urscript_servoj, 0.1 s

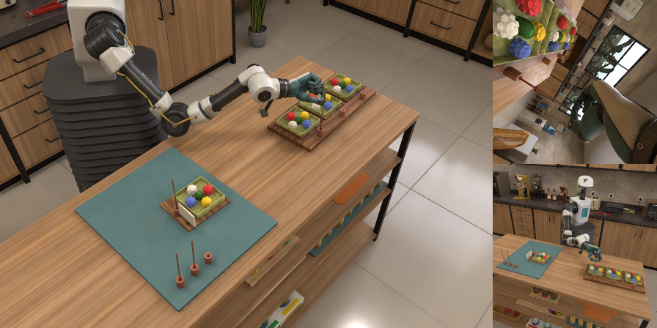R joints 40 22 91 30 -45 -93, 720 -385 182, 84 -51 -19, 51 86 -5, 0, tips 18 37 106, 19 51 108, 7 44 65, -10 41 58, -21 41 52. Torso joints 256. Base. Camera 262 -1537 1095, 12 70 -71, 99 -17 0
servoj([0.6921, 0.3801, 1.5949, 0.5247, -0.7940, -1.6157])
rq_move(255)
set_thumb([0.018, 0.037, 0.106])
set_index([0.019, 0.051, 0.108])
set_middle([0.007, 0.044, 0.065])
set_ring([-0.010, 0.041, 0.058])
set_little([-0.021, 0.041, 0.052])
set_torso([0.256])
set_base([0.000, 0.000, 0.0000])

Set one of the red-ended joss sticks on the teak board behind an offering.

servoj([0.6712, 0.3766, 1.5853, 0.5294, -0.7652, -1.6260])
rq_move(254)
set_thumb([0.018, 0.041, 0.104])
set_index([0.020, 0.048, 0.106])
set_ring([-0.010, 0.041, 0.057])
set_little([-0.021, 0.040, 0.053])
